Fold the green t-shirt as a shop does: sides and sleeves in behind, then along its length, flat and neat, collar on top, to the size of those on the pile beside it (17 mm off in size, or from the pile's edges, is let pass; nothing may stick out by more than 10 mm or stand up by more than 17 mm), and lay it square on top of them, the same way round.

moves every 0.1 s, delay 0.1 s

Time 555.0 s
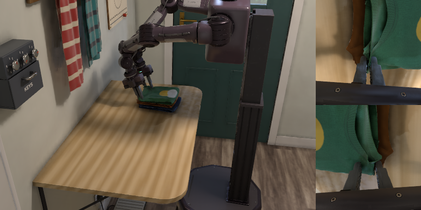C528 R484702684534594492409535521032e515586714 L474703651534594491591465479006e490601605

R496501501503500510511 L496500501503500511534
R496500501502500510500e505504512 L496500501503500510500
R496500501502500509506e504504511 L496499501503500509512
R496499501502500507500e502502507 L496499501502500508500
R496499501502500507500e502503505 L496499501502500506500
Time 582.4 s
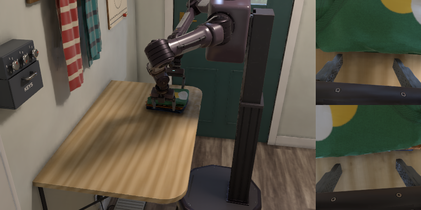C528 R519704684492594468403500523096e555598763 L506704629507594532597500477093e502598543

R501478501504500499497 L501478498496500501500
R501480500504500499488 L501480498496500501491e496488506
R500484499504500499500 L501484500496500501500e493487509
R500488499504500499490 L500488501496500501490e493492510
R499489499504499499500 L500490502496500501500e493495510
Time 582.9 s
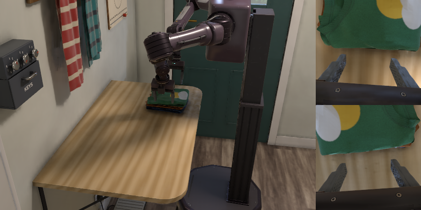C528 R519693685494597475403500523074e552592762 L506693628505597525597500477074e500592545

R498489498504499499491 L500489503496500501491e492494512
R498489496504500499500 L500489503496500501500e491492514
R498490496505501499491 L499490503495500501491
R497491495505500499500 L499491505495500502500
R496492494505500499490 L499492506495500502491
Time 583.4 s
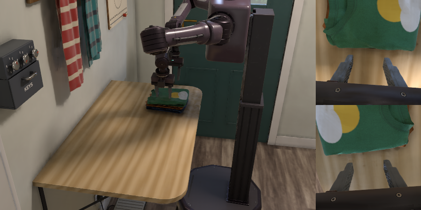C528 R517688683496598483403500523053e544588757 L505688630504599517597500477053e495588553

R495492494505500499500 L499492507495500501500
R494493493505500499491 L499493507495499501490
R495495492506499498500 L499495508494500501500
R495495491506499498491 L499496509494500501491
R493496491506500499500 L499497510494500502500
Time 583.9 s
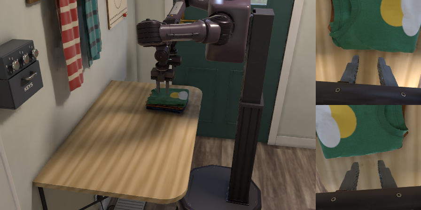C528 R514684679498600493402500522027e533585747 L504684635502600506597500478027e491585565

R493498491506500499500 L499498509494500502500
R497499494 L500498506
R500499498
hold
hold
